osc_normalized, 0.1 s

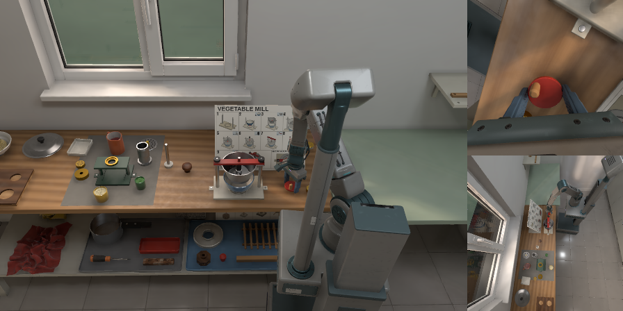R 416 162 23, 0 0 -100, 79 62 0, 59. Base. Camera -811 312 1272, 74 7 -67, 10 -99 1

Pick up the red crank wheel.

[0.000, 0.000, 0.000, 0.000, 0.000, 0.000, 0.12, 0.000, 0.000, 0.000]
